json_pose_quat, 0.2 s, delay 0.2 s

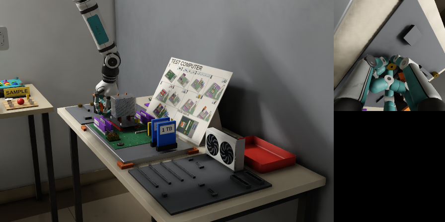R 592 54 34, -7 25 -97, 36 91 21, 20, tips 0 -16 147, 17 -5 151, -13 -17 93, -10 13 150, -17 -6 147. Base. Camera -214 -1485 555, 58 76 -29, 80 -60 0
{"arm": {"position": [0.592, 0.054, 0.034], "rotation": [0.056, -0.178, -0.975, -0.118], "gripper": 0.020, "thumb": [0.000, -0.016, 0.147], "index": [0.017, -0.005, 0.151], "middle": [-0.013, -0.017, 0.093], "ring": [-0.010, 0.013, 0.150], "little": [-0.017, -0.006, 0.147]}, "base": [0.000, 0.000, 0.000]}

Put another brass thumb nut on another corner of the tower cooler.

{"arm": {"position": [0.588, 0.042, 0.112], "rotation": [0.054, -0.191, -0.973, -0.118], "gripper": 0.005, "index": [0.011, -0.002, 0.148], "middle": [-0.013, -0.017, 0.094], "ring": [-0.005, 0.007, 0.147], "little": [-0.017, -0.005, 0.147]}}
